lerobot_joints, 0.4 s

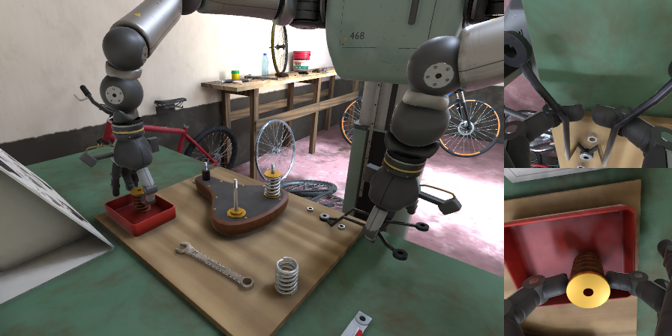R joints 97 34 -126 73 -61 14 -134, 618 -310 46, 1 0 -100, -8 -100 0, 33, tips 0 -27 129, 23 77 145, 0 23 131, -23 79 145. L joints 87 39 -111 119 -65 -5 -18, 384 134 32, -11 -13 -99, 99 -9 -10, 6, tips 0 13 129, 23 -102 129, 0 -11 131, -23 -102 129. Torso joints 764. Base. Camera 891 248 368, -70 -59 -40, -65 76 0
{"right_j1.pos": 97.5, "right_j2.pos": 33.9, "right_j3.pos": -125.8, "right_j4.pos": 73.4, "right_j5.pos": -60.6, "right_j6.pos": 14.2, "right_j7.pos": -134.1, "right_grip.pos": 26, "right_thumb_x.pos": 0.0, "right_thumb_y.pos": -27.1, "right_thumb_z.pos": 128.8, "right_index_x.pos": 23.0, "right_index_y.pos": 77.4, "right_index_z.pos": 145.0, "right_middle_x.pos": 0.0, "right_middle_y.pos": 23.2, "right_middle_z.pos": 130.7, "right_ring_x.pos": -23.0, "right_ring_y.pos": 78.8, "right_ring_z.pos": 144.7, "left_j1.pos": 87.2, "left_j2.pos": 39.4, "left_j3.pos": -110.8, "left_j4.pos": 119.3, "left_j5.pos": -65.0, "left_j6.pos": -5.1, "left_j7.pos": -17.5, "left_grip.pos": 5, "left_thumb_x.pos": 0.0, "left_thumb_y.pos": 12.7, "left_thumb_z.pos": 128.9, "left_index_x.pos": 23.0, "left_index_y.pos": -102.5, "left_index_z.pos": 128.9, "left_middle_x.pos": 0.0, "left_middle_y.pos": -10.9, "left_middle_z.pos": 130.5, "left_ring_x.pos": -23.0, "left_ring_y.pos": -102.5, "left_ring_z.pos": 129.2, "t1.pos": 764.1, "forward.pos": 0.0, "left.pos": 0.0, "turn_left.pos": 0.0}

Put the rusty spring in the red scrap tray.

{"right_j1.pos": 98.4, "right_j2.pos": 34.4, "right_j3.pos": -125.5, "right_j4.pos": 74.1, "right_j5.pos": -61.5, "right_j6.pos": 14.4, "right_j7.pos": -133.5, "right_grip.pos": 36, "right_thumb_x.pos": 0.0, "right_thumb_y.pos": -35.6, "right_thumb_z.pos": 128.8, "right_index_x.pos": 23.0, "right_index_y.pos": 85.4, "right_index_z.pos": 141.0, "right_middle_x.pos": 0.0, "right_middle_y.pos": 31.7, "right_middle_z.pos": 130.3, "right_ring_x.pos": -23.0, "right_ring_y.pos": 86.7, "right_ring_z.pos": 140.8, "left_j1.pos": 87.2, "left_j2.pos": 39.4, "left_j3.pos": -110.7, "left_j4.pos": 119.4, "left_j5.pos": -65.1, "left_j6.pos": -5.1, "left_j7.pos": -17.4, "left_grip.pos": 4, "left_thumb_x.pos": 0.0, "left_thumb_y.pos": 12.2, "left_thumb_z.pos": 128.9, "left_index_x.pos": 23.0, "left_index_y.pos": -102.3, "left_index_z.pos": 129.2, "left_middle_x.pos": 0.0, "left_middle_y.pos": -10.4, "left_middle_z.pos": 130.1, "left_ring_x.pos": -23.0, "left_ring_y.pos": -103.1, "left_ring_z.pos": 129.4, "t1.pos": 764.2, "forward.pos": 0.1, "left.pos": 0.1, "turn_left.pos": 0.0}
